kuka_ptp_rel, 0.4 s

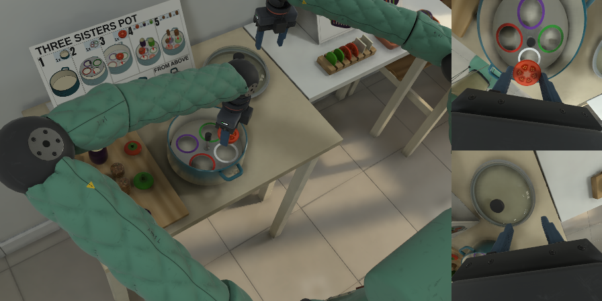R joints 106 25 -96 79 -77 93 -127, 894 -57 962, 0 0 -100, 2 -100 0, 58. L joints -44 141 52 122 117 -69 116, 629 142 931, 0 0 -100, 77 -64 0, 54. Torso joints 459. Base. Camera -20 449 1917, 50 -24 -83, -28 -95 10

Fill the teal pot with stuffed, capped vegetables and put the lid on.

R: PTP_REL {A1 -0.05, A2 0.05, A3 -0.02, A4 0.08, A5 -0.04, A6 -0.07, A7 0.03}
L: PTP_REL {A1 -2.31, A2 -0.03, A3 1.63, A4 -0.23, A5 -1.60, A6 -0.46, A7 1.23}
L: GRIP(52.0)
SET_torso({t1 1.1})
